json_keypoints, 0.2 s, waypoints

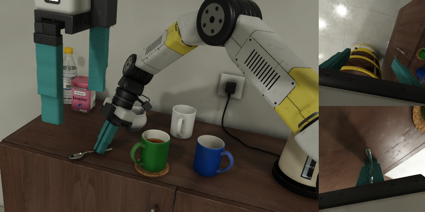R 655 -471 836, 27 35 -90, -79 61 0, 7. L 510 -57 1185, 0 0 -100, 0 -100 0, 110. Camera 309 318 1363, 21 -89 -40, -96 -27 11
{"right": {"points": [622.6, -513.0, 943.7, 665.7, -479.2, 836.1, 644.5, -462.8, 836.1]}, "left": {"points": [510.1, -57.2, 1305.4, 509.9, -122.0, 1185.3, 509.8, 8.0, 1185.5]}}

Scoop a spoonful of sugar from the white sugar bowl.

{"right": {"points": [623.3, -512.6, 941.6, 663.2, -476.6, 833.8, 647.3, -464.4, 833.9]}, "left": {"points": [510.0, -56.9, 1305.4, 509.9, -121.8, 1185.3, 509.8, 8.2, 1185.4]}}
